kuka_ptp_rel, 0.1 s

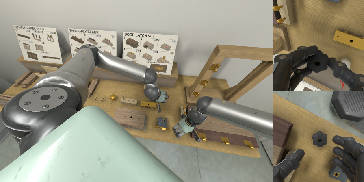R joints 85 9 -119 90 -61 -6 20, 482 -37 912, 0 -1 -100, -88 48 0, 53, tips 0 -36 145, 23 34 147, 0 35 147, -23 34 146. L joints 70 51 -93 119 -59 -48 94, 542 182 1003, 52 -3 -86, -52 78 -34, 36, tips 0 26 144, 23 -10 145, 0 -28 146, -23 -18 147. Torso joints 901. Base. Head 40 52. Camera 130 34 1621, 46 40 -79, 64 -77 -2

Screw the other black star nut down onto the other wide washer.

R: PTP_REL {A1 -0.05, A2 0.00, A3 -0.03, A4 -0.06, A5 0.04, A6 -0.01, A7 -0.06}
R: GRIP(53.3)
L: PTP_REL {A1 -1.51, A2 2.75, A3 1.14, A4 2.46, A5 1.99, A6 -2.37, A7 5.81}
L: GRIP(21.6)
